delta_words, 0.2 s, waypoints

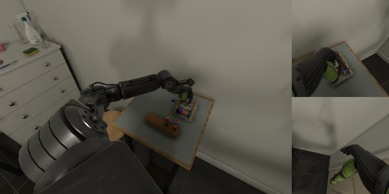R 512 241 -13, 0 100 0, 78 0 62, 96, tips 15 -12 123, 21 106 124, 4 106 125, -13 107 122, -28 104 102. L 224 548 480, 34 88 -34, -61 -7 -79, 0, tips 18 -38 106, 20 -51 108, 6 -45 63, -10 -42 56, -22 -42 51. Base. Head 51 46. Camera 636, 0 72 70, 100 0 0

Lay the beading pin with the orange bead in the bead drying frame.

R right 0 tipaway 0 L right 17 down 17 away 9 tipaway 6 ccw 1 tipleft 7 open 1t500496498i500504498m500501500r500501501l500500500 B500500500 E499500
